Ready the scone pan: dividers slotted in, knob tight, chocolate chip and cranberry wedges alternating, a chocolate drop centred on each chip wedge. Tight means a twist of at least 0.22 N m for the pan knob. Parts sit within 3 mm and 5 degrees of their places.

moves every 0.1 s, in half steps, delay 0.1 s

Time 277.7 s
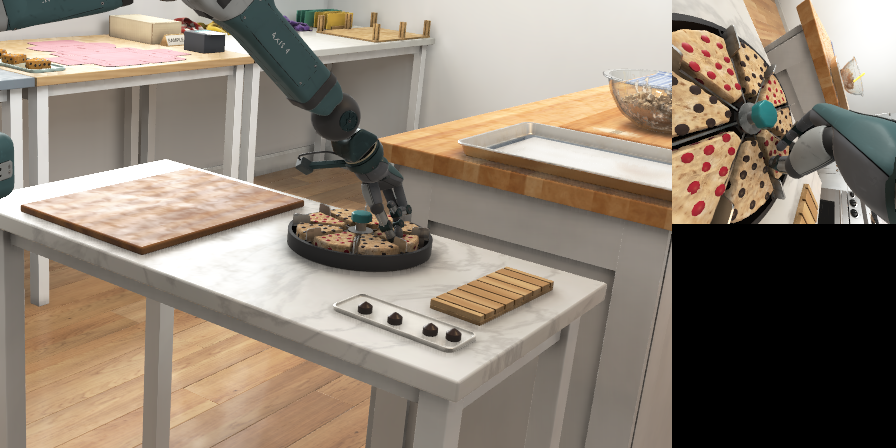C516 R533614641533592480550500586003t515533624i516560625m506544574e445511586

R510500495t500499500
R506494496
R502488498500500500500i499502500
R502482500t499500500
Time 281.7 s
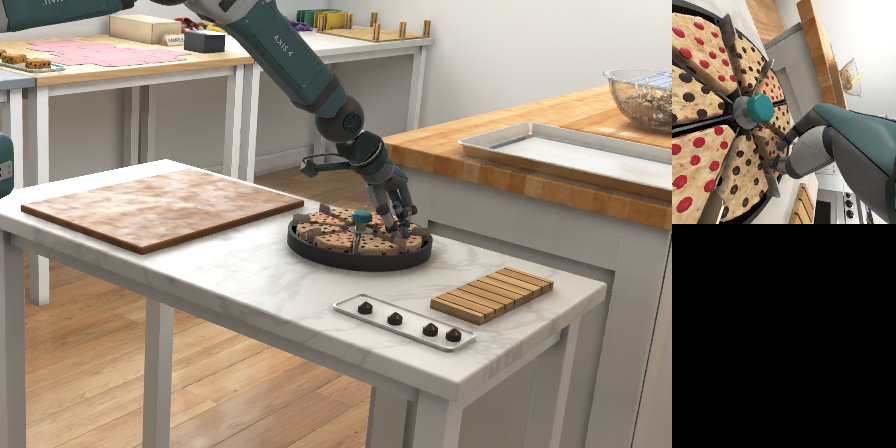C516 R536614640536591480550500587004t515533624i516560625m506544574e445512586

R502480500
R498466502
R492458503t499500500
R494468502
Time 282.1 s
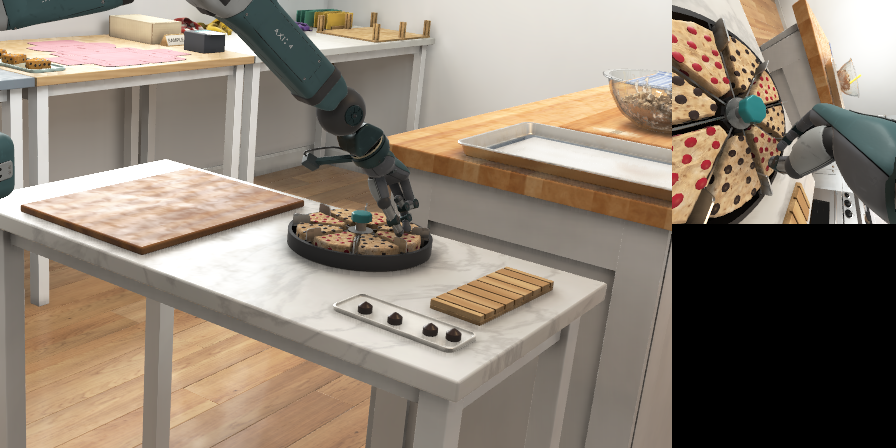C516 R536610640536591480550500587004t516533624i516561625m506544574e445510585

hold
R500498500
hold
R498498500502502502500
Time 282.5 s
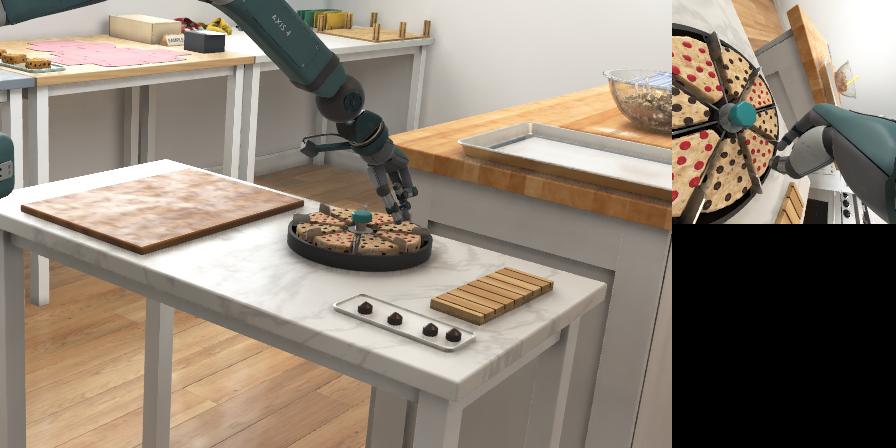C516 R535606640535591480549500587004t515533624i516561625m506544574e444506585

R492496493511518511500
R485494485522536522500
R479492480530546526500
R480490478532550527500
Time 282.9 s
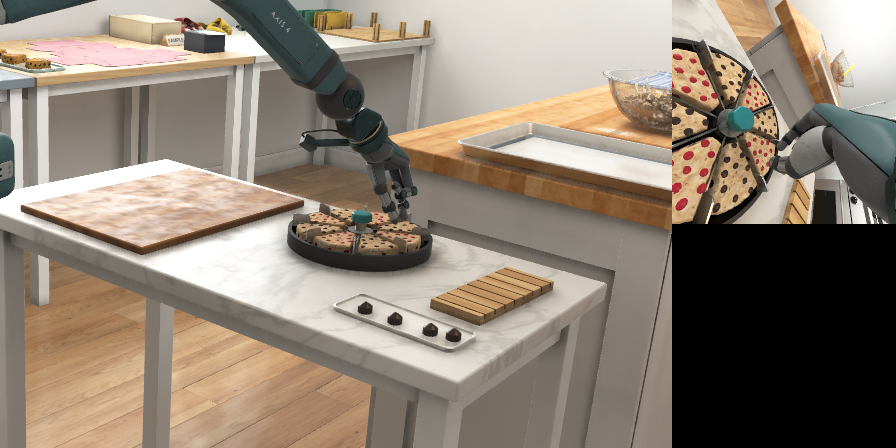C516 R533605639526595484560497580004t515533624i516561625m506544574e443505584

R480492478530550524500
R480492478530548524500
R477496480528546524500
R481500481526544522500
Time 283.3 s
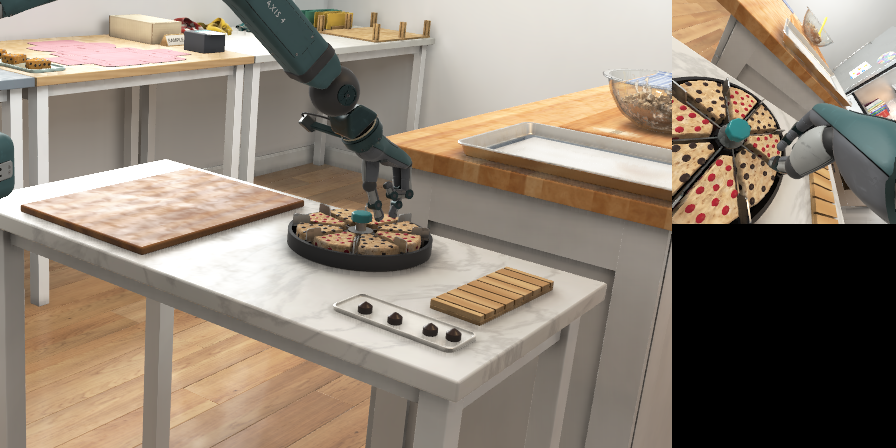C516 R528604635506600500584495553004t515533624i516561625m506544574e442499581

R485514485519534517500
R491526489511520511500
R496532496506510504500
R498532498
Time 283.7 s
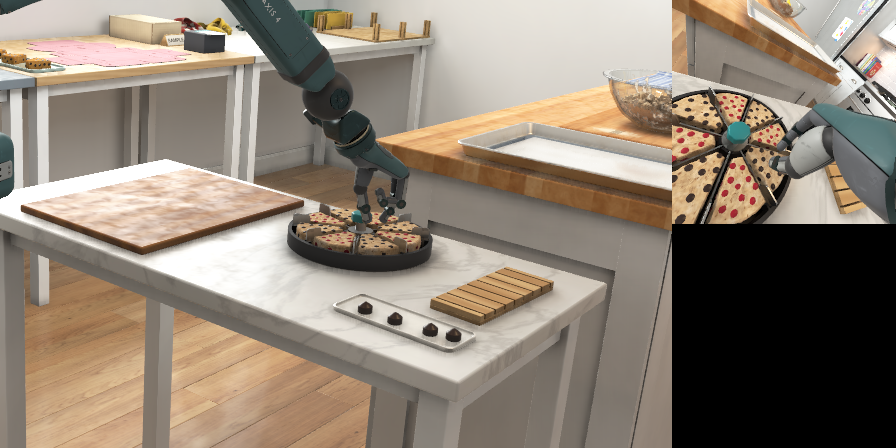C516 R524606633495599515595500531004t515533624i516561625m506544574e442498580

R500534500
R500534500
R502522494
R505508488498500500500
